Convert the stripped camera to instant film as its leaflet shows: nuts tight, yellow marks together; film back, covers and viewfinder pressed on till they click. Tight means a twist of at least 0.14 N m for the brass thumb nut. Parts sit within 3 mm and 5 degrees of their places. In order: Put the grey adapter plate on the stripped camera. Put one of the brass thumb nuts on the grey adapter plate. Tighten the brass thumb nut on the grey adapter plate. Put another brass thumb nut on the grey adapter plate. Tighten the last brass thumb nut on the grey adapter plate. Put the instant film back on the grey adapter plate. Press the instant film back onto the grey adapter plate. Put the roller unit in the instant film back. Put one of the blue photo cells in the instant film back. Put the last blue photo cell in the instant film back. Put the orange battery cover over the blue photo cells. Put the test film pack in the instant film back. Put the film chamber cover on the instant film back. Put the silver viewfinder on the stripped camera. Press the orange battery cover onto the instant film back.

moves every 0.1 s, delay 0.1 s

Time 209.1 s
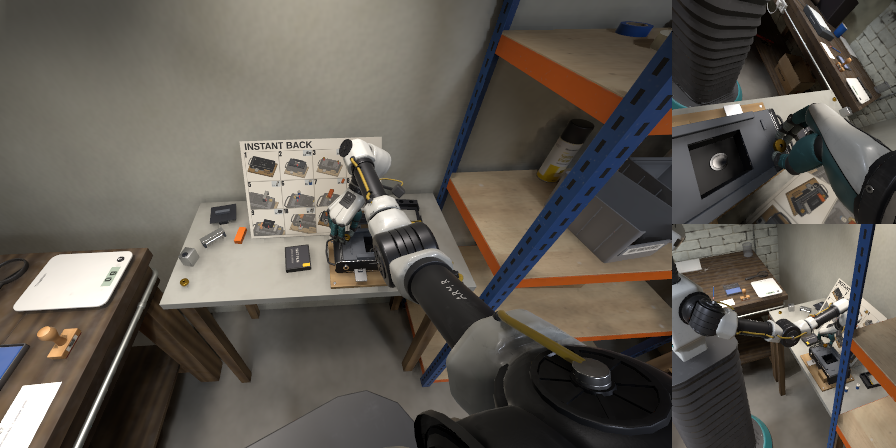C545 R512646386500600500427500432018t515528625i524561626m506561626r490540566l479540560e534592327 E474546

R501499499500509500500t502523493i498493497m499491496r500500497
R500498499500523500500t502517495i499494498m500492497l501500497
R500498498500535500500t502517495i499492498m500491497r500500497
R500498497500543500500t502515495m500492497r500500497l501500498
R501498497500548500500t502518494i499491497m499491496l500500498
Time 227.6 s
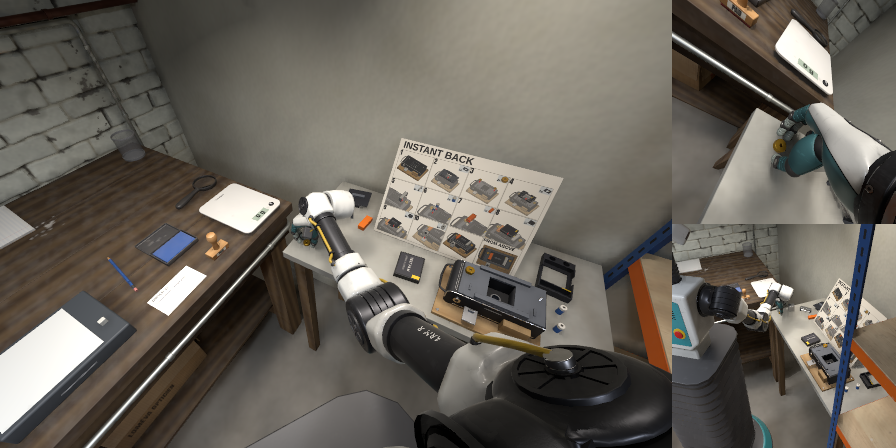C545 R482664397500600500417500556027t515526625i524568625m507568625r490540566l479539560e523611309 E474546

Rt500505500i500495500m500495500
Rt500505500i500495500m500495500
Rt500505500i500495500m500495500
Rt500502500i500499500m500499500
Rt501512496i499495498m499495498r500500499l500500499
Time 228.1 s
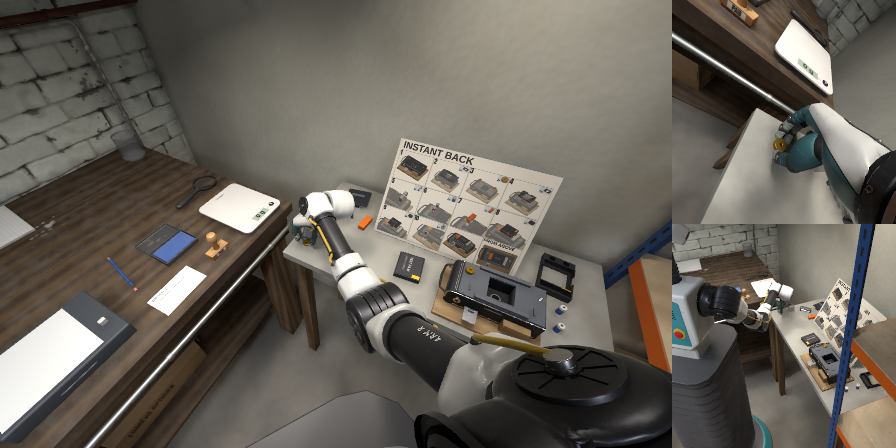C545 R482664397500600500417500556016t515531625i524562626m507562626r490540566l479539560e523611309 E474546

Rt502523491i498490496m499491495r500500497l500500497
Rt503529487i497486494m499487493
Rt503527489i497486495r500500497l501500497
Ri497485495m500486494r500500497l501501498
Rt502526489l501501498
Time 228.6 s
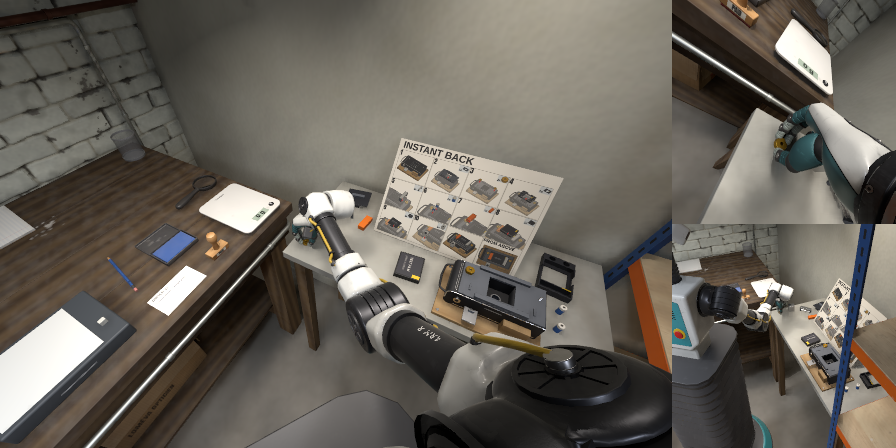C545 R482664397500600500417500556012t516535624i524562625m506561625r490540563l479539557e523611308 E474546

Rr500500497l500500498
hold
Rm499487494r500501497l500500498
R500494498
R500486498501499500500
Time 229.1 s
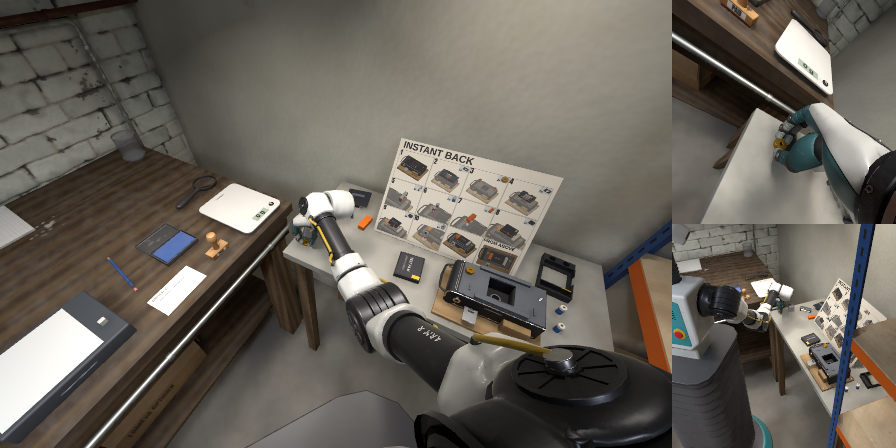C545 R482664397500600500417500556012t516534624i524562625m506561625r490540559l479540553e523611308 E474546

R502482498501497500500r500501498l500501498
R505484497500495500500
R509484495499492500500
R513479494500488499500t501526489r499501499l500501499
R517474493500484499500
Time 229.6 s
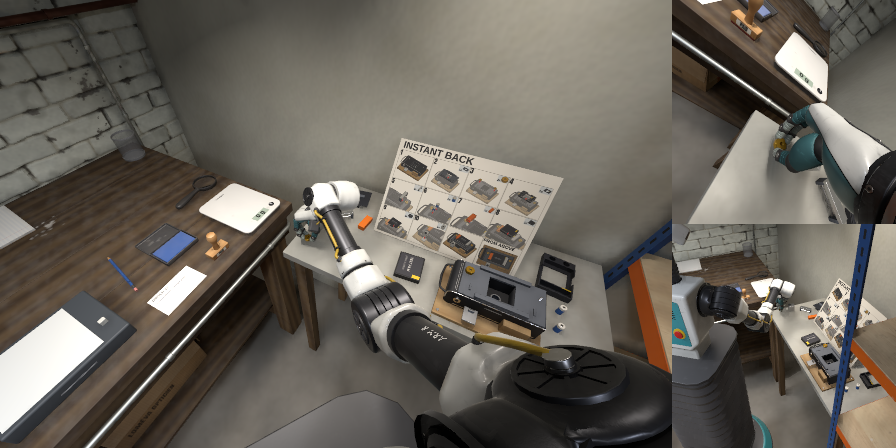C545 R485657396500600500412500548012t516534624i524562626m506561625r490541557l478541551e526611309 E474546

R520470492500481500500
R521469492500481500500
R521468493500481500500
R517472493499483500500
R513478494499487500500
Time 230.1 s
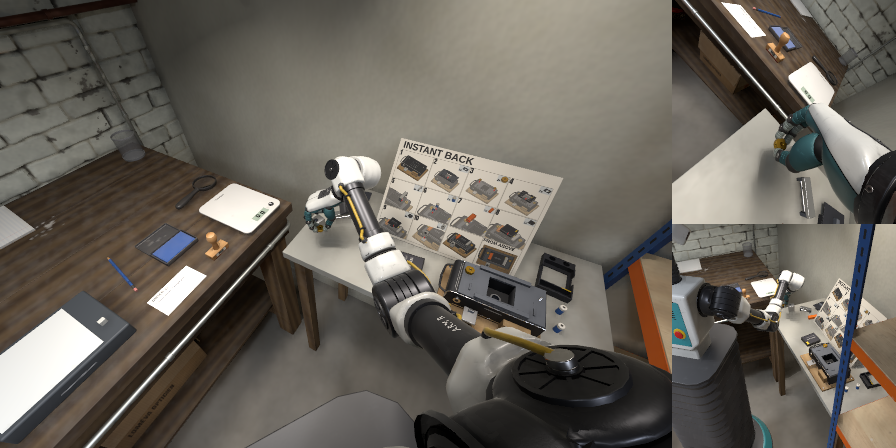C545 R495642392500600501402500518012t515534624i524562625m506561625r490542556l478542551e535609314 E474546

R508486495499491500500
R503492498
hold
hold
hold
hold
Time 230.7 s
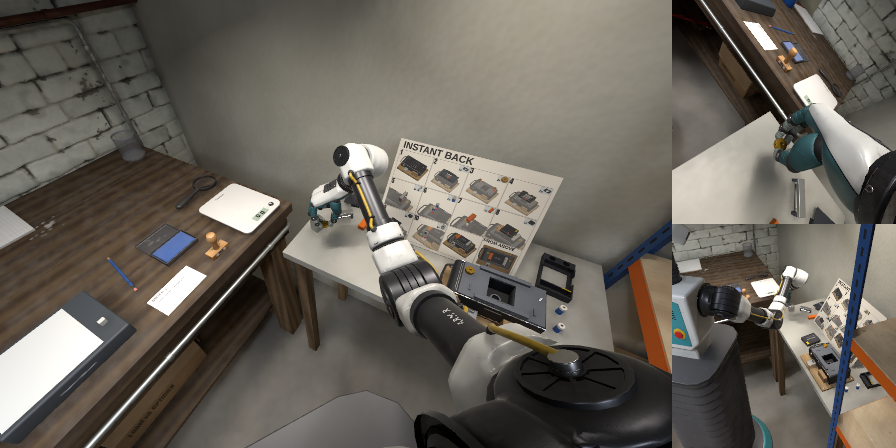C545 R498638391500600500400500507012t515534624i524562625m506561625r490542556l478542551e538606317 E474546

hold
B498497493
B493492480
B488487465
B484482452
B481477442
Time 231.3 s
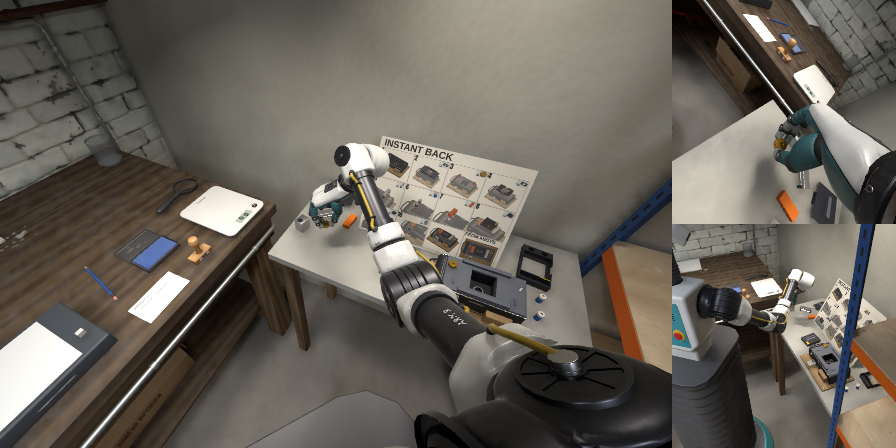C545 R499638391500600500400500507012t515534624i524562625m506561625r490542556l478542551e537606317 E474546

B477474433
B475473427
B474472424
B474472424
B475473427
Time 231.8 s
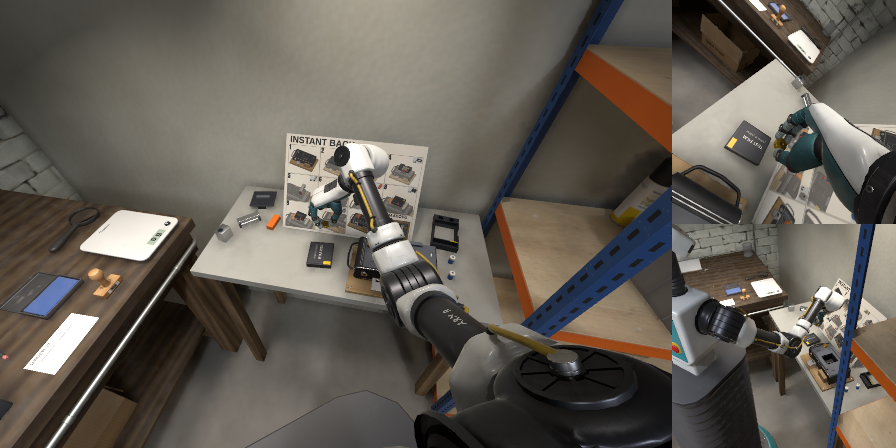C545 R498638391500600500400500507012t515534624i524562625m506561625r490542556l478542551e534606318 E474546

B477475434
B481478443
B485483456
B489488468
B494493483
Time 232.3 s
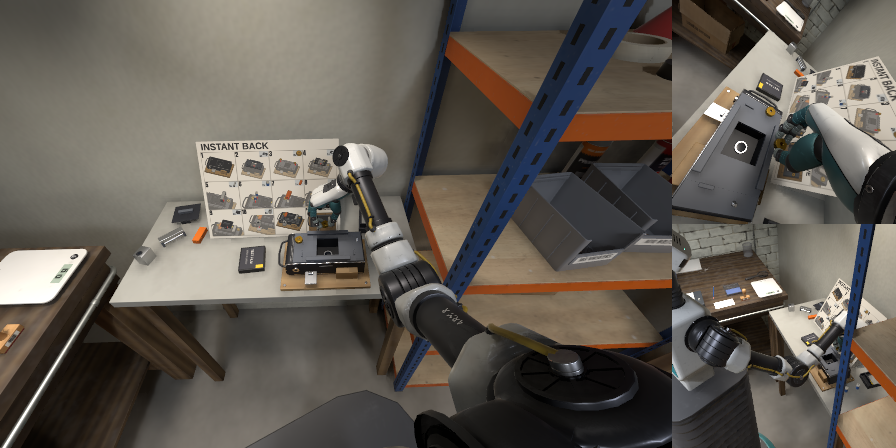C545 R497638391500600500400500507012t515534624i524562625m506561625r490542556l478542551e534606318 E474546

hold
hold
hold
hold
Rt501525490i497485494r500501500
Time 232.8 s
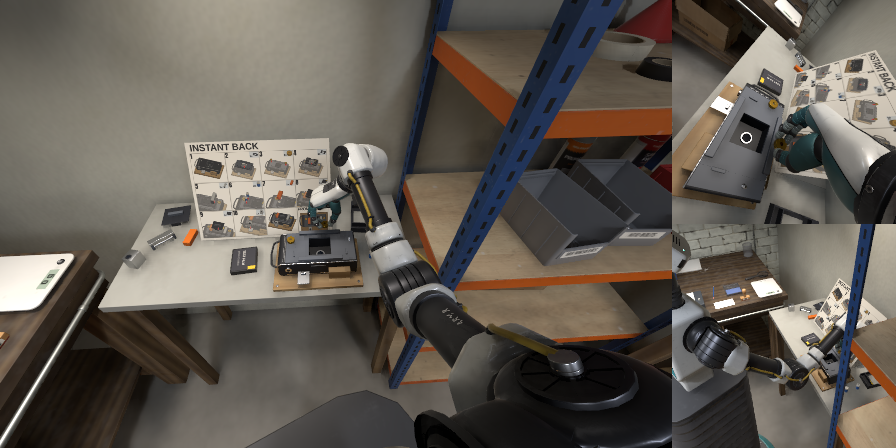C545 R498638391500600500400500507012t515534624i524562625m506561625r490542556l478542551e538606317 E474546

hold
hold
hold
hold
R503499498500495500500
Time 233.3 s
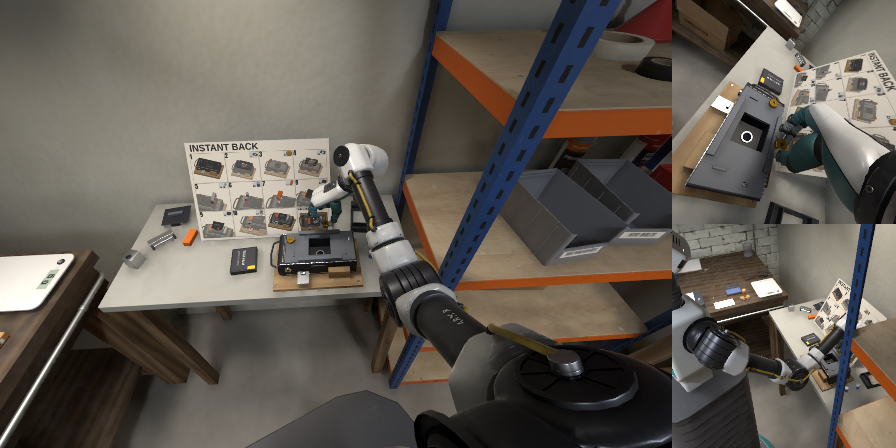C545 R498638391500600500400500507013t514534624i523561625m506561625r490543556l478542551e538606317 E474546

R507499496500490500500
R511499496500487500500
R513500495500484500500
R514500494500483500500
R515500494500483500500
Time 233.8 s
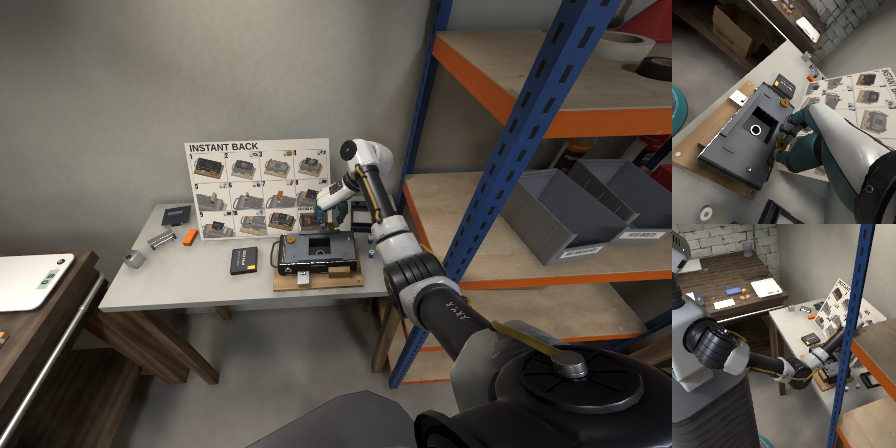C545 R503639390500600500401500486013t514534624i523561625m506561625r490543556l478542551e539603319 E474546

R517500494500483500500
R519501493500484500500
R520502493500487499500
R518503494500490499500
R511504495500494500500
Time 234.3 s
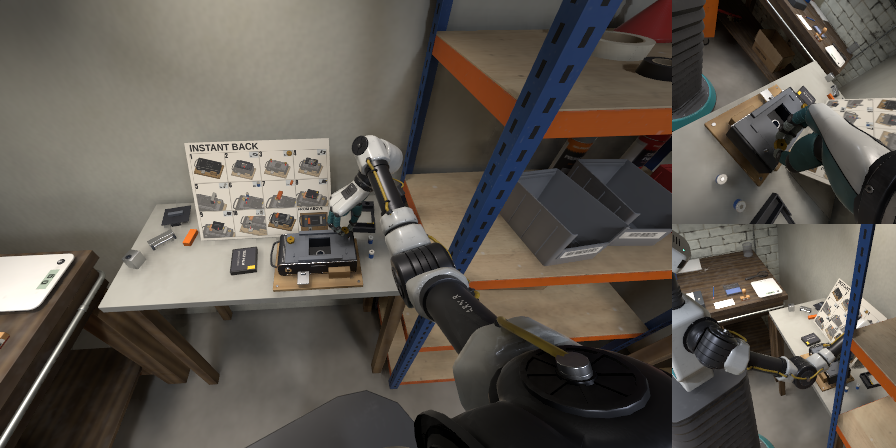C545 R513640387500600500408500460013t514534624i523561625m506561625r490543556l478542551e543600322 E474546

R504505497
R500503498
R499501499
hold
hold
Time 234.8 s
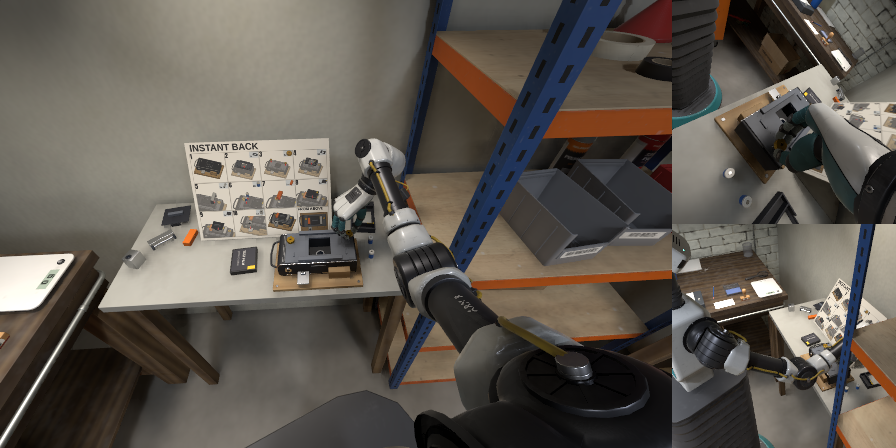C545 R515643387500600500410500457013t514534624i523561625m506561625r490543556l478542551e544600322 E474546

R500498498
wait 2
R500499498
R500499497
R499500497
R499500498
R499501498
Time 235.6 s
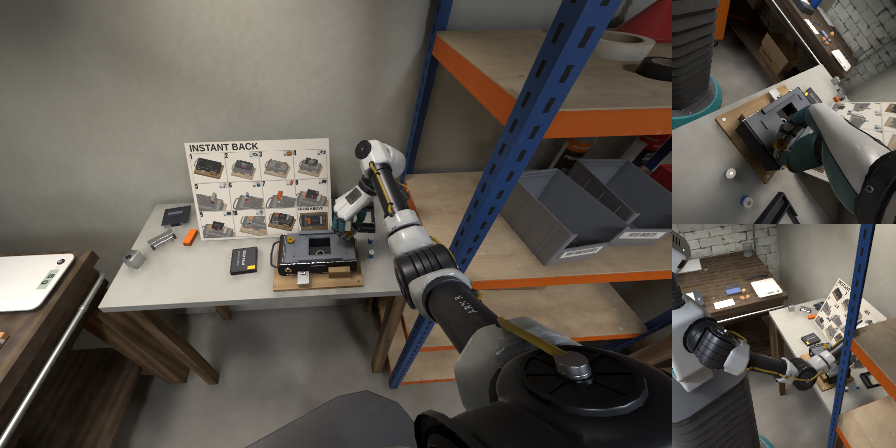C545 R515643386500600500410500457013t514534624i523561625m506561625r490543556l478542551e544600322 E474546

R500502498
R500502498
hold
R499499499
hold
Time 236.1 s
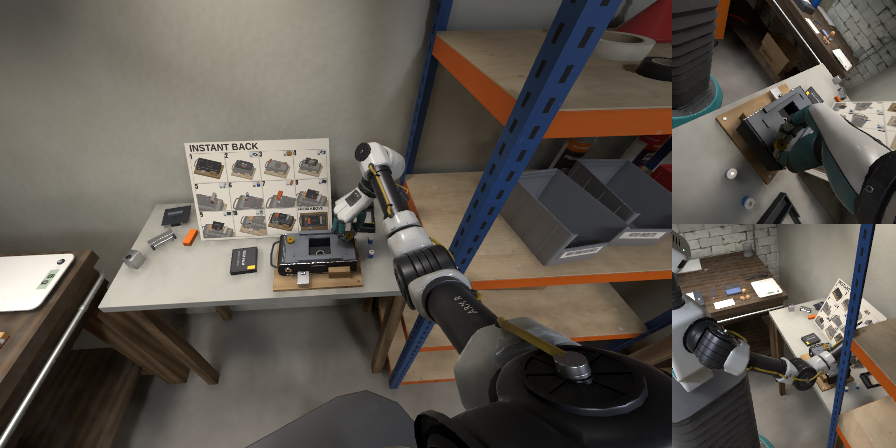C545 R515645386500600500410500457013t514534624i523561625m506561625r490543556l478542551e544601322 E474546

hold
hold
R500499498
R500501498
hold
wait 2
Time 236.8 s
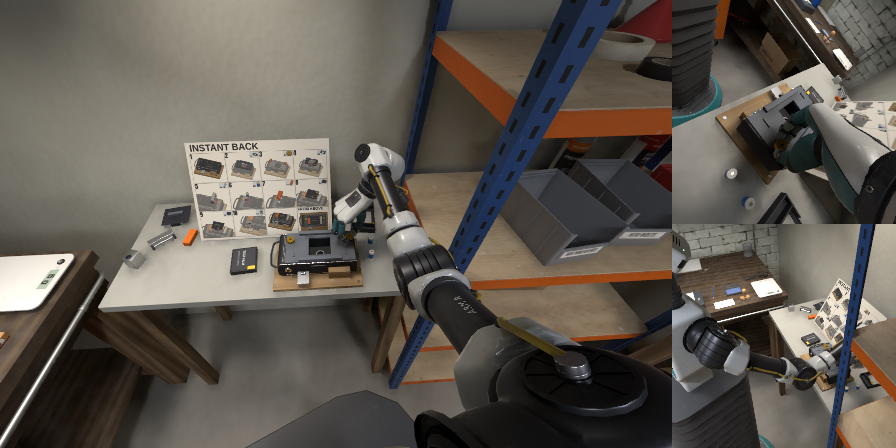C545 R515645386500600500410500457013t514534624i523561625m506561625r490543556l478542551e544601322 E474546

R499499498500520500500t503524490i498487495
R499499498500540500500t502522492i499488496m499489495
R500499498500550500500t502521492
R500499498500551500500t502521493i498489497
R499499498500552500500t503520493
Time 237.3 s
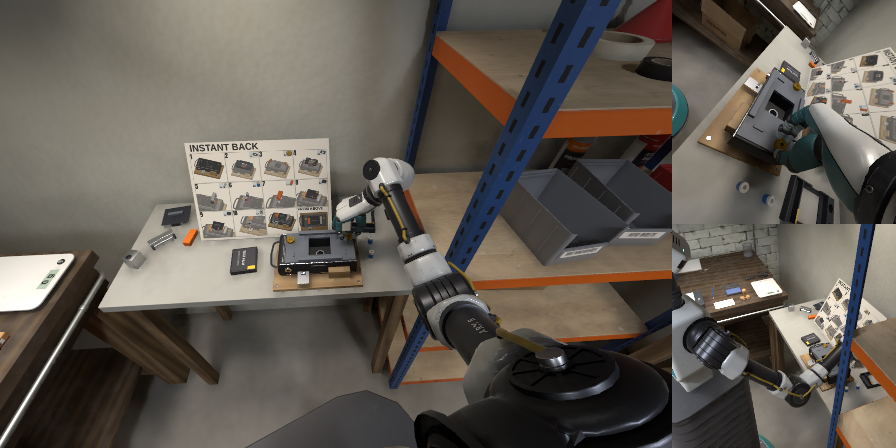C545 R515646386500600500400501509012t513533624i524560625m505561625r490543556l478542551e553610313 E474546

R499499498501553500500t503519493i498490496m501490495
R499499499501552500500i498490496m501490496
R499499499501552500500
R499499499500552500500
R499499498500553500500
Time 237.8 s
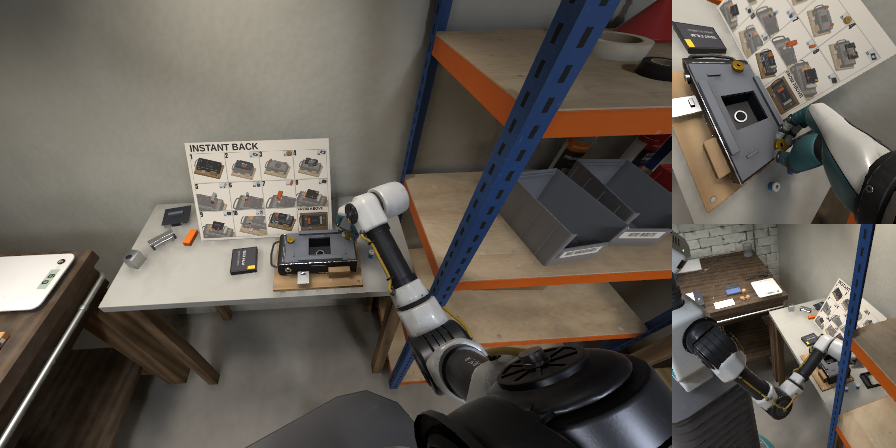C545 R514646386500600500447500585013t514533624i524560625m507561625r490543556l478542551e551622296 E474546

R499499499500553500500
R500499499500552499500
R500499499500552499500
R499499499500552499500t503519494
R499499499500551499500m499491496
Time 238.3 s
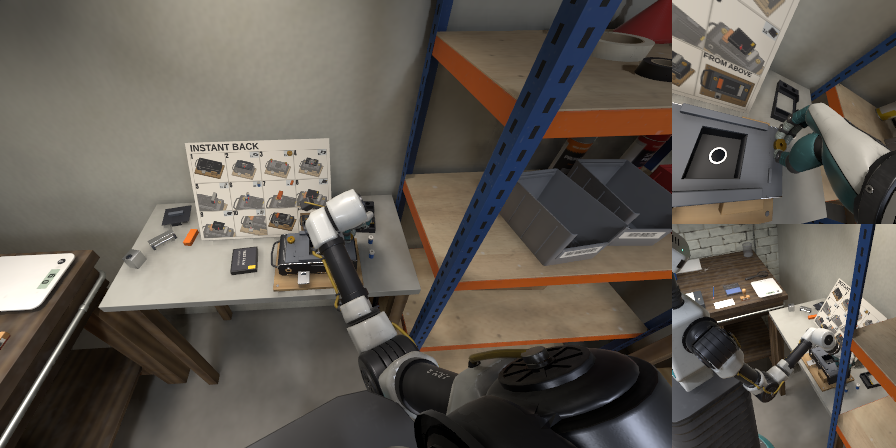C545 R515646386499600500538501593013t514533624i524561625m507560625r490543556l478542551e529624290 E474546

R499499499500552499500
R499498499500552499500t502520493
R500498499500552499500
R500499499500551500500
R500498499500550500500
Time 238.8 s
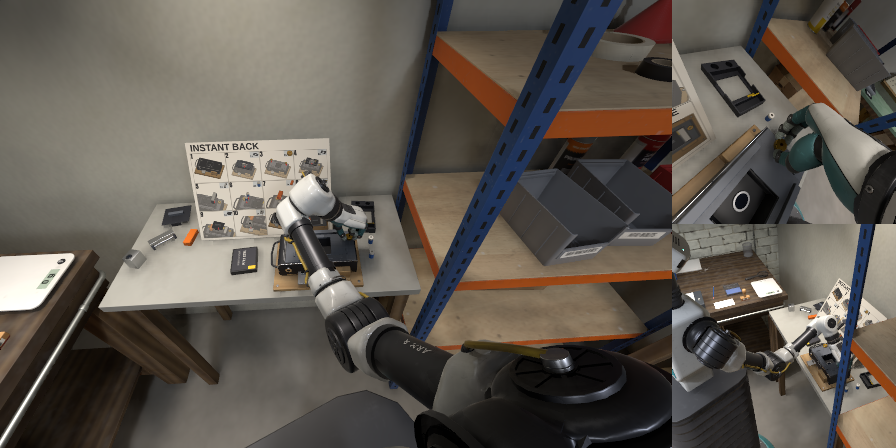C545 R515646386500600500597500525013t515533624i524560625m506560625r490543556l478542551e515613302 E474546

R500498498500533500500
hold
hold
R500498498500500500500
hold
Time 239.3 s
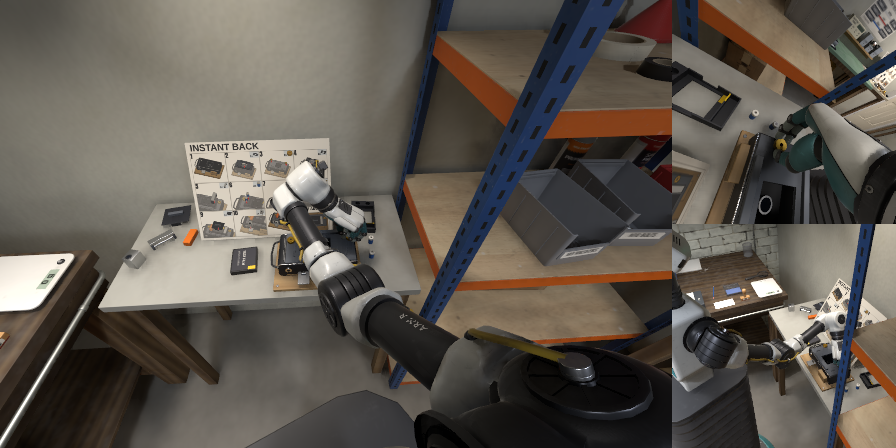C545 R515646386500600500599500487013t515532624i524560625m506560625r490543556l478542551e512602312 E474546

hold
R500498498500500500500t502516495i499492497m500493497
R500498498500501500500t501506498i499497499m500497499
R500499498500499500500t500499500i500501500m500501500
R500499499500494500500t500497500i500503500m500503500
R500499499500475500500t500496500i500505500m500505500
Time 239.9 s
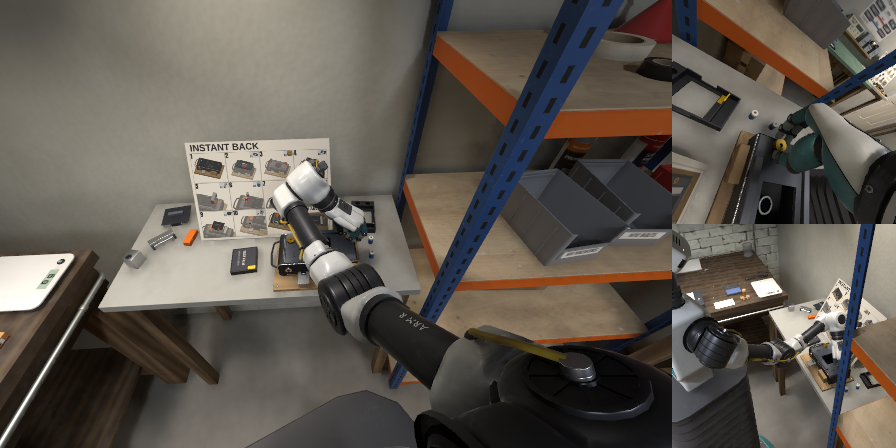C545 R515646386500600500599500487016t515530625i524561625m506561625r490543556l478542551e512602312 E474546

R499499498500456500500t500495500i500507500m500507500r500499504l500499501
R499499497500446500500i500504500m500505500l501498505
R500497498501444500500t500498500r500498507l500498504
R500498499501444500500l501498504
R500498499501444500500r500501503l501499505
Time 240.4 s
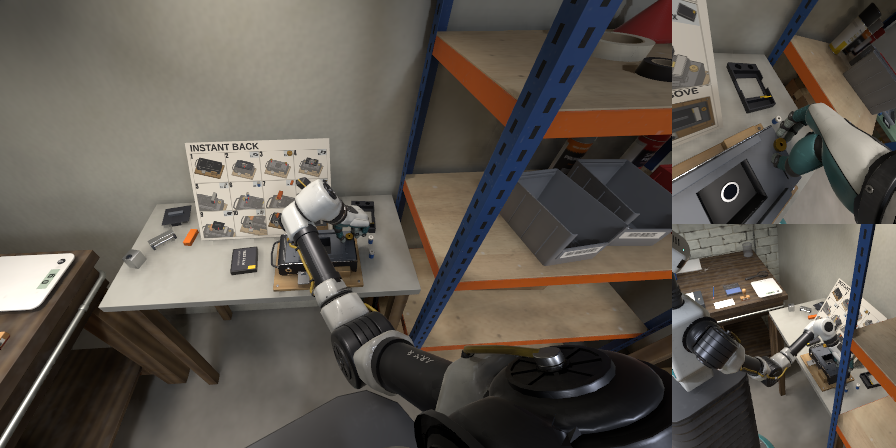C545 R515646386500600500577500564027t515526625i524568625m506568625r490541562l478540555e517617298 E474546

R500499499500444500500r500500502
R500498499501444500500r500500502
R500498499501443500500t500501500
R499498499500444500500
R499498499500444500500r500499501
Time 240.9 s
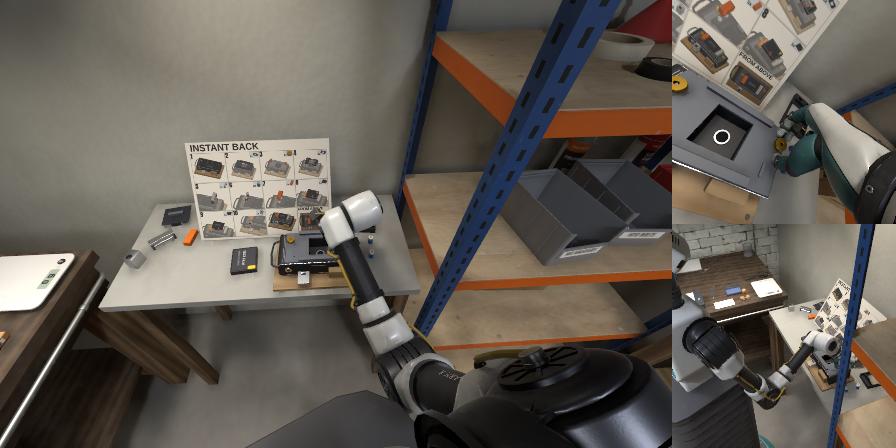C545 R515646386501600500487500599027t515526625i524567625m506568625r490541565l479539559e536625290 E474546

R499498499500443501500
R500498499499444501500
R500498500499444501500
R500498500499445501500
R500497500499445501500
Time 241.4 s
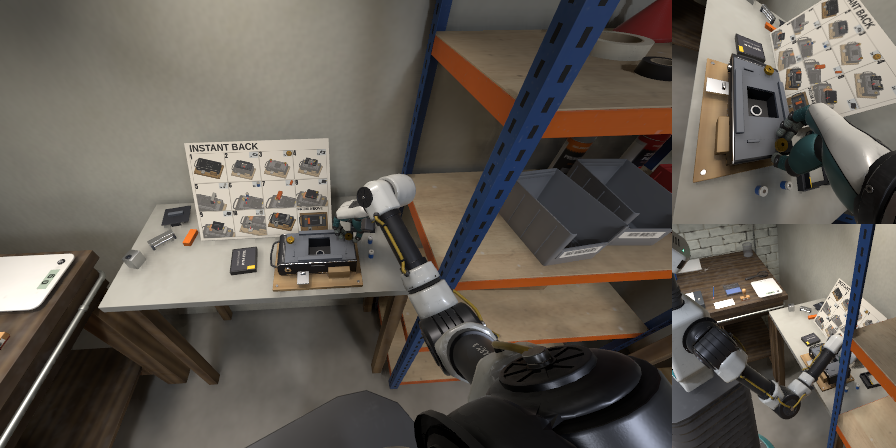C545 R514646386501600501409501541027t515526625i524567625m506568625r490540566l479539559e555618302 E474546

R499497499499445500500
R499497499499446500500
R499497499499453500500
R499497499499459500500
R500497498499464500500
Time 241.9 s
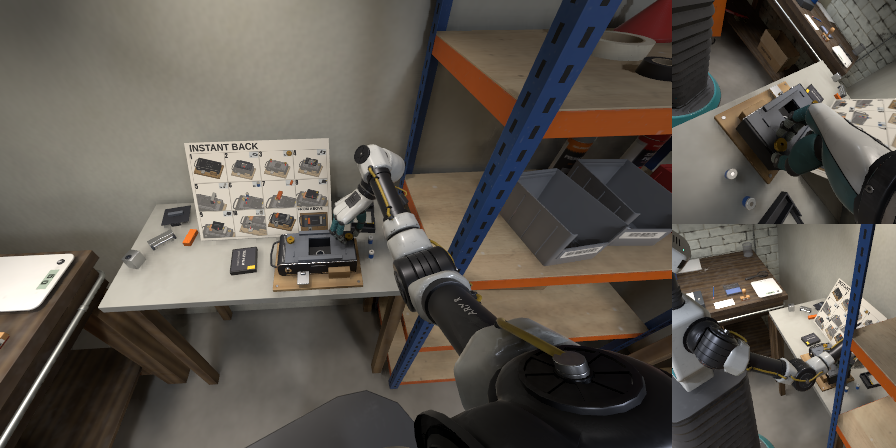C545 R515646386500600501412501453027t515526625i524567625m506568625r490540566l479539559e544601321 E474546

R499496497500475500500
R499496497500489500500
hold
hold
R500498498
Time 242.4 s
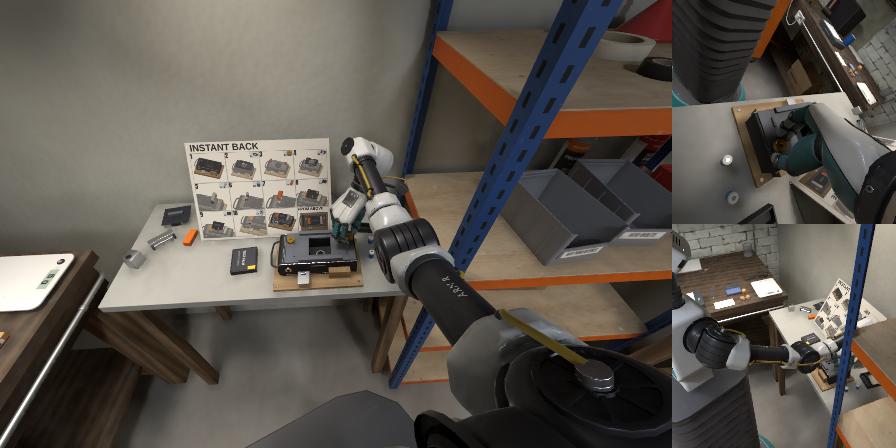C545 R515646386500600500430500429027t515526625i524567625m506568625r490540566l479539559e535590328 E474546

hold
Rt500506500i499496501m501496501
R499498498500501500500
R500498498500502500500i500495500m500495500
R500498498500502500500t500501500i500493500m500494500
R500498498500502500500i500494500m500494500
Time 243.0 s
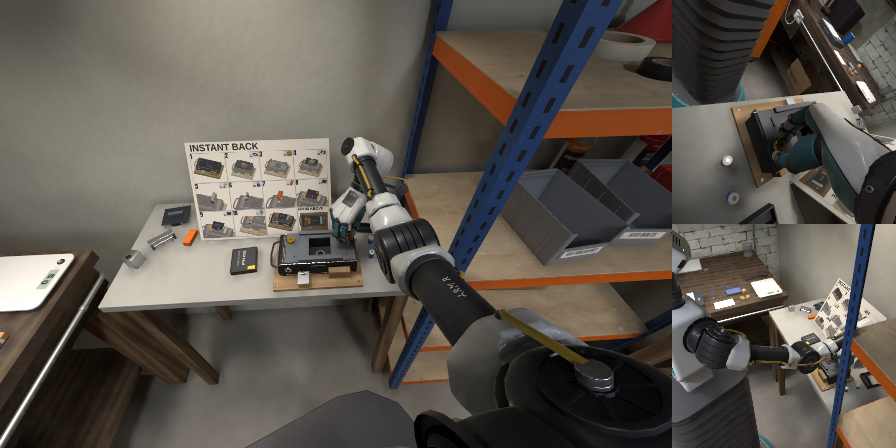C545 R515646386500600500428500430019t515530625i523564626m507564626r490540566l479539559e535591328 E474546

R499498498500502500500t500502500i500498500m500499500
R500499499501502500500t501509497i499498498m500498498r500500499
R500499499501502500500t502516495i499495497m499495496r500500497l500500498
R500499499500508500500t502520493i498492497m499492496l501500497
R500498498500521499500t501518494r500500497
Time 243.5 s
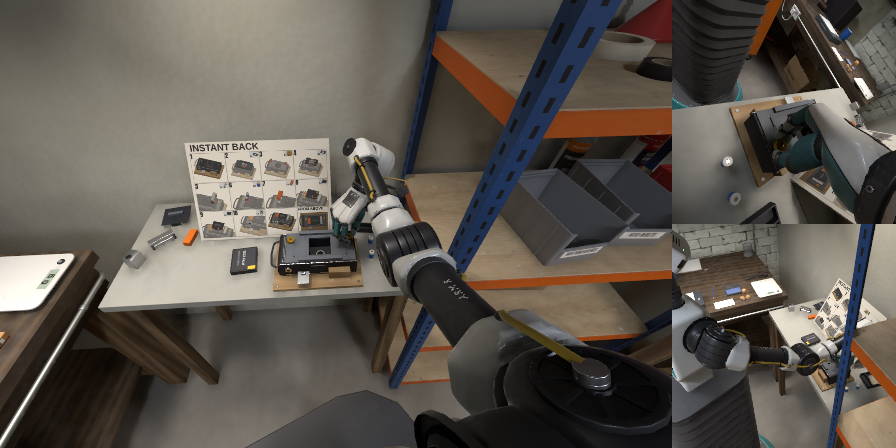C545 R515646386500600500426500433015t515532624i524561625m506562625r490540565l479539559e536592327 E474546

R500498498500533500500i498491497r500500497l501501497
R499498497500541500500t502516495r500500497
R499498498500548501500r500500497l500500498
R499498498500553500500r500500497l500500498
R499498498501555500500
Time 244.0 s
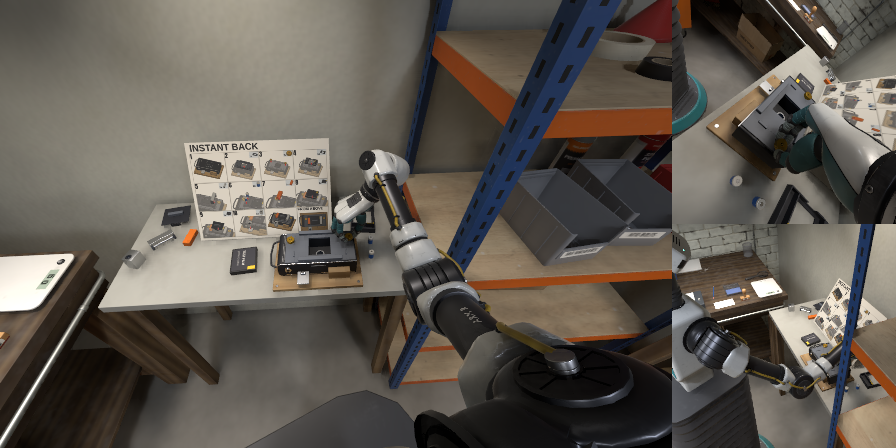C545 R515646386501600500401501486013t514533624i524561625m506561625r490540561l479540555e550607316 E474546

R499498498501556500500
R499498499501555501500r500501498l500501498
R499498499500556501500
R499498499500555500500
R499498499500555499500
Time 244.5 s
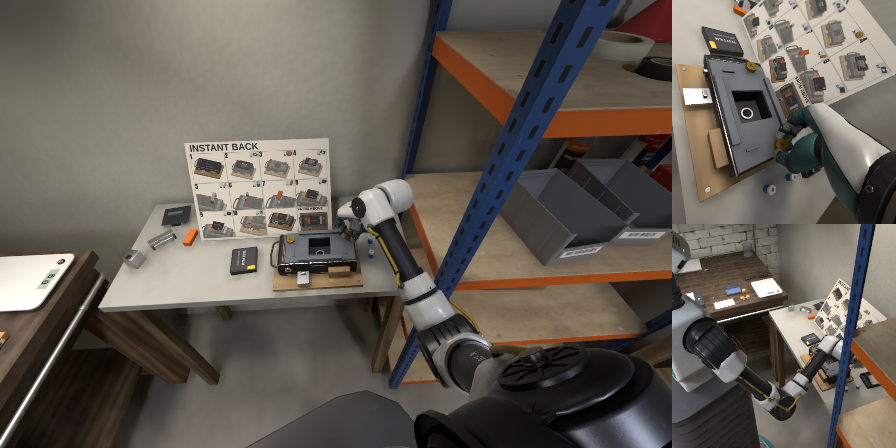C545 R514646386500600500435500576013t514533624i524561625m506561625r490541557l479540552e552621297 E474546

R499498499500556499500t504516495r500501499l500501499
R499498499500555499500
R500498499500556499500
R500498499499556499500t503516495r499502499
R499498499499556498500
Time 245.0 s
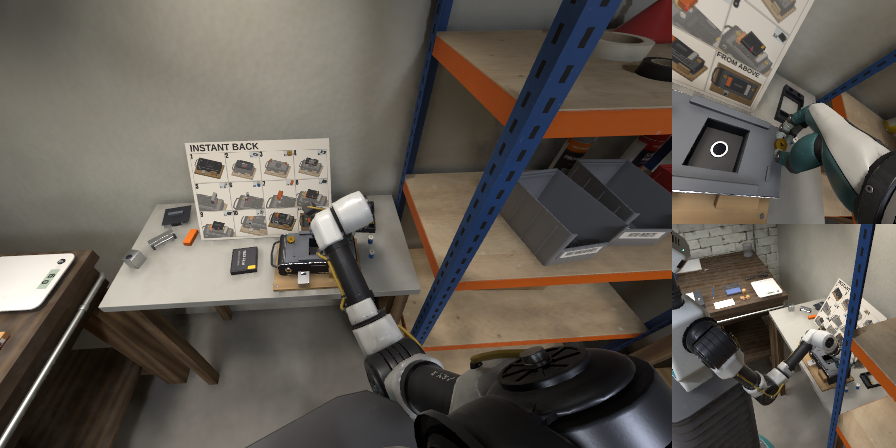C545 R515646386498600500528500596013t515533624i524561625m506561625r490541556l478541551e529624290 E474546

R499498499499556498500
R499498499500555499500
R500498499500556500500
R500497499500556500500
R500497499500545500500
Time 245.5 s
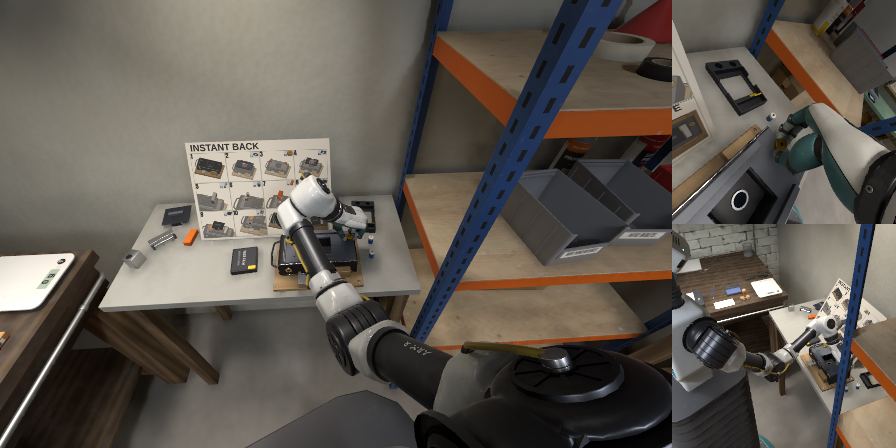C545 R515646386500600500596500528013t515533624i524561625m506560625r490543556l478542551e514612303 E474546

R500497498500524499500
R501497498500508500500
hold
hold
R500497498500500500500t501510498i499495499m500497499
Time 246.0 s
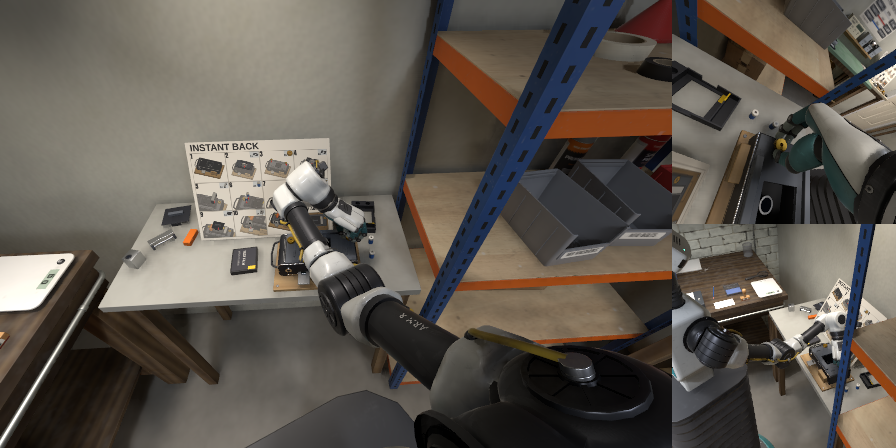C545 R515646386500600500599500486013t515532624i524561625m506560625r490543556l478542551e512602312 E474546

Rt500501500i500499500m500499500
R500498499500499500500t500498500i500502500m500502500
R500498499500494500500t500497500i500504500m500504500
R500499499500475501500t500495499i500506500m500507500r500499502l500499501
R499499498500455501500r500498504l500499503
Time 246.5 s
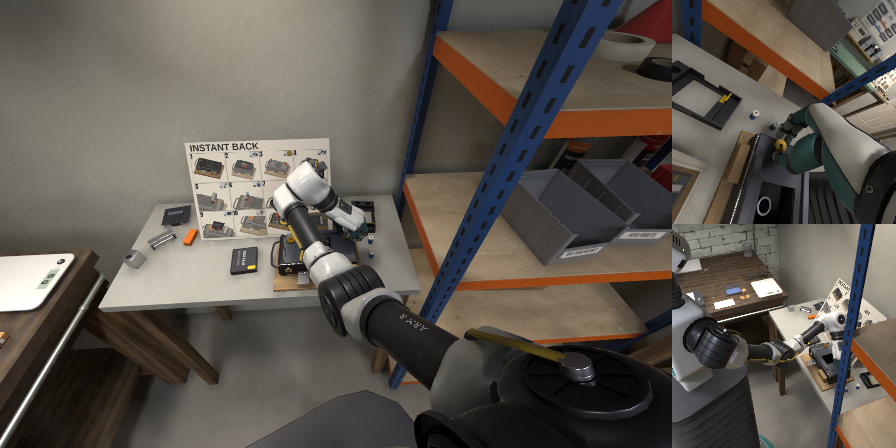C545 R515646386500600500600500493020t515529625i524564625m506563625r490543556l478542551e512602312 E474546

R499499497501445500500r500499503l501498506
R499498498501444499500t500499500m501501500r500499506
R500498499501444499500l501499502
R500499499501444500500r500500504l500500502
R500499499500443500500r500500502l500500502
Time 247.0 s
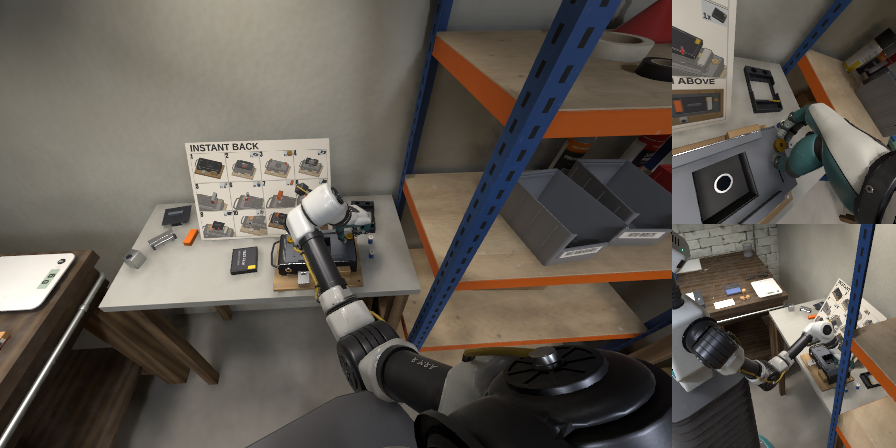C545 R515646386500600500563500578027t515525624i524568626m506568625r490541563l479539556e520619295 E474546

R500498499500443500500r500500502l500500503
R500498499501444500500
R499498499501443501500r500500502
R499498499500444501500r500499501
R499498499499443501500
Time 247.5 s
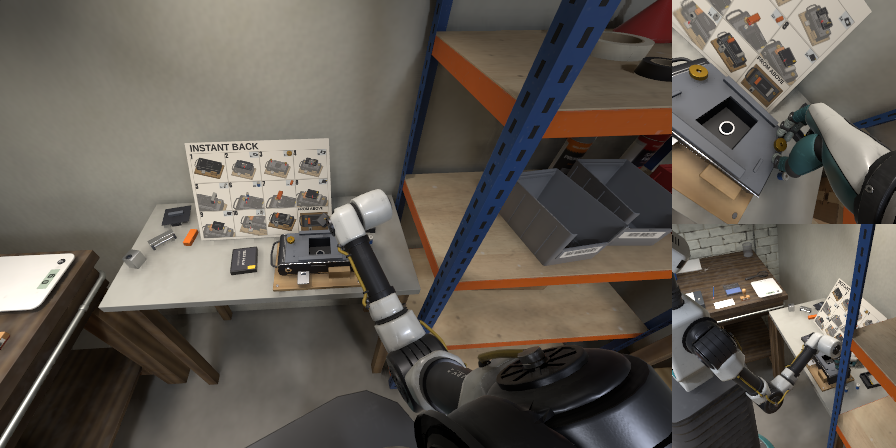C545 R515646386501600500466500594027t515525624i524568626m507568625r490541566l478539559e541625291 E474546

R499498499499444501500
R499498499499444501500
R500498499499444501500
R500497500499444501500
R499497500499445501500
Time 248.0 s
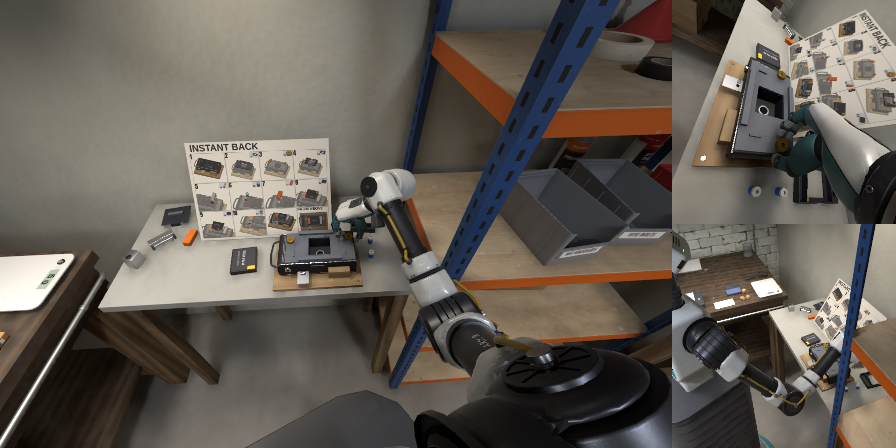C545 R515646386501600500402501521027t515525624i524568626m507568625r490540566l478539559e555615306 E474546

R499497499499448501500
R499497499500454500500
R499497498500461500500
R499497498500464500500
R500497498500473500500
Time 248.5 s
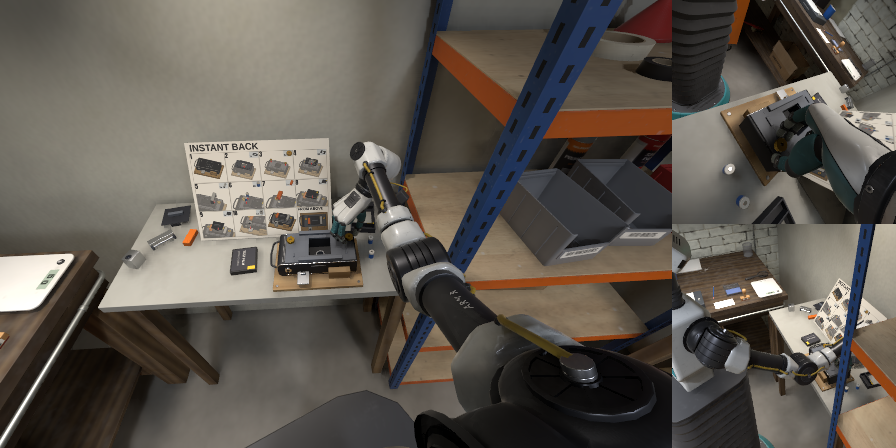C545 R515646386500600500419500442027t515525624i524568626m507568625r490540566l478539559e541598324 E474546

hold
R500498497500497499500
hold
hold
hold
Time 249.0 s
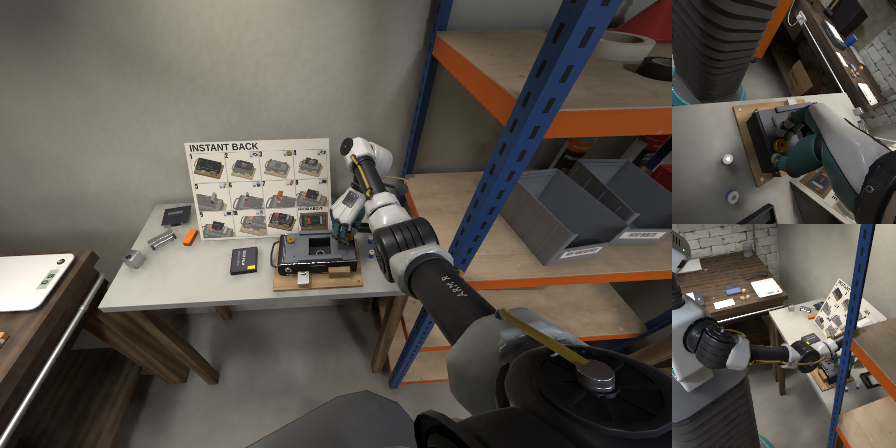C545 R515646386500600500430500428027t515525624i524568626m507568625r490540566l478539559e534590328 E474546

R499498499500501500500t500505500i500494500m500496500
R499497499500502500500
R500497498500502500500i500494500m500496500
R500498498500502500500t500504500i500494500m500495500
R500498498500502500500t500499500i500499499
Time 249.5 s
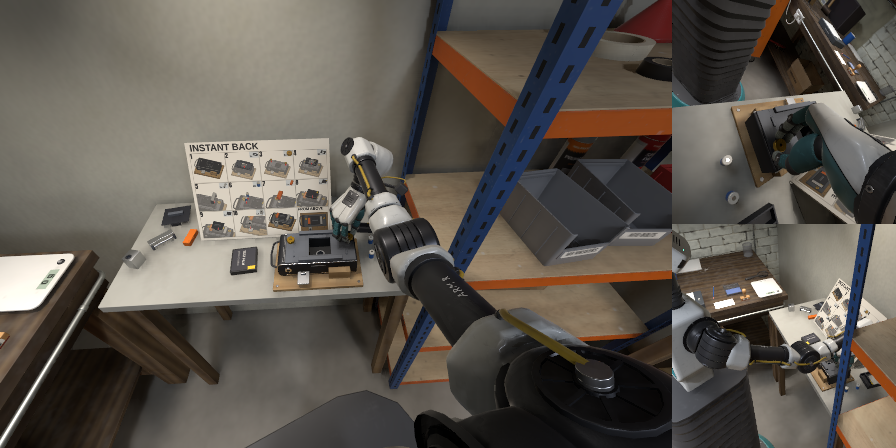C545 R515646386500600500429500430019t514530624i524562626m507563625r490540566l478539559e534590328 E474546

R500498498500502500500m500495500
R500498498500502500500t501504499i499495499m500499499
R500498499501505500500t502511498i499492499m499497498r500501498l501500499
R501498499501517500500m499496498r500500497l501501497
R501499499500530500500t501511497i498492497m499495498
